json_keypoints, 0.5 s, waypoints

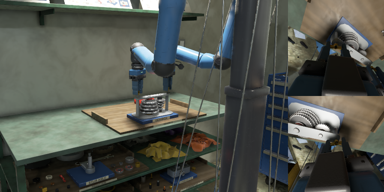R 462 -84 173, 0 0 -100, 42 -91 0, 37. L 462 124 174, 0 0 -100, 43 -91 0, 37. Base. Camera -764 935 483, 80 -56 -22, -57 -82 1
{"right": {"points": [461.9, -84.0, 292.9, 450.2, -57.9, 172.9, 474.1, -109.3, 172.8]}, "left": {"points": [462.2, 123.8, 293.8, 474.0, 98.0, 173.8, 449.9, 149.4, 173.8]}, "base": [0.0, 0.0, 0.000]}

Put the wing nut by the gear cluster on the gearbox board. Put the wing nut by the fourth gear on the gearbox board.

{"right": {"points": [497.5, -131.4, 273.6, 494.2, -122.3, 153.5, 500.6, -141.2, 153.6]}, "left": {"points": [481.5, 184.1, 267.1, 484.5, 174.0, 147.1, 477.7, 193.3, 147.1]}, "base": [0.2, 0.0, 0.000]}
